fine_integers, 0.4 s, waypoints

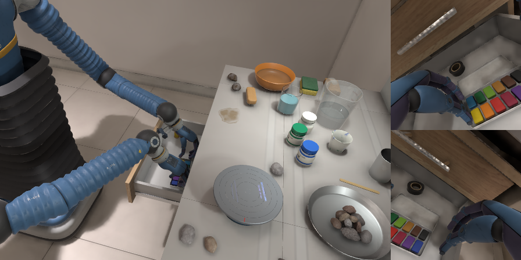R 767 -22 111, -2 15 -99, 99 -9 -4, 29, tips 15 20 144, 23 64 142, 6 64 142, -10 65 137. L 758 162 45, -1 -16 -99, -98 -18 4, 30, tips 15 -19 145, 23 -64 142, 6 -64 142, -10 -65 137. Camera 951 -687 1011, -13 72 -68, 97 24 6
76733,-2216,11105,-22268,-20216,-1298,2927,1510,1970,14442,2337,6354,14200,591,6438,14250,-1038,6459,13745,75780,16191,4505,23194,-19197,1428,2978,1511,-1913,14479,2277,-6397,14210,601,-6386,14238,-1038,-6459,13744

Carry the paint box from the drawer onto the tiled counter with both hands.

76777,-2166,10668,-22282,-20218,-1336,2868,1505,1853,14405,2342,6370,14205,589,6446,14255,-1041,6428,13748,75827,16149,4124,23198,-19199,1434,2992,1525,-1913,14505,2345,-6368,14232,602,-6396,14239,-1041,-6429,13747
